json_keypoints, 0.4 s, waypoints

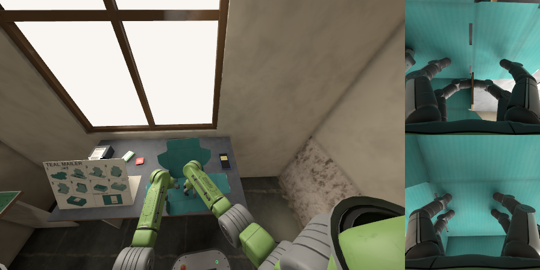R 472 -13 18, 1 0 -100, 1 100 0, 75, tips 19 -45 147, 18 46 147, -18 46 147, -18 -46 147. L 522 144 28, 31 0 -95, 0 100 0, 89, tips 18 58 145, 18 -47 144, -18 -7 129, -18 8 129. Base. Camera 109 -12 868, 70 -10 -70, -14 -99 0
{"right": {"points": [471.5, -12.7, 137.7, 472.0, -60.2, 17.7, 472.9, 34.9, 17.7], "thumb": [18.6, -45.3, 146.5], "index": [18.4, 45.8, 146.7], "middle": [-18.4, 45.9, 146.6], "ring": [-18.4, -45.8, 147.0]}, "left": {"points": [485.2, 144.0, 141.9, 522.0, 198.8, 27.8, 521.8, 89.6, 27.5], "thumb": [18.1, 57.7, 145.0], "index": [18.4, -47.4, 144.5], "middle": [-18.4, -7.2, 129.2], "ring": [-18.4, 7.6, 129.4]}, "base": [0.0, 0.0, 0.000]}

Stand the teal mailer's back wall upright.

{"right": {"points": [469.8, -13.6, 126.1, 469.1, -64.9, 6.2, 470.2, 37.7, 6.1], "thumb": [18.6, -45.9, 146.7], "index": [18.4, 53.3, 147.4], "middle": [-18.4, 45.4, 146.5], "ring": [-18.4, -44.2, 147.8]}, "left": {"points": [491.3, 143.1, 125.9, 508.4, 199.3, 7.3, 508.0, 87.4, 7.0], "thumb": [18.1, 57.6, 145.1], "index": [18.4, -52.1, 146.2], "middle": [-18.4, -0.1, 126.0], "ring": [-18.4, 0.8, 126.1]}, "base": [0.0, 0.1, 0.000]}
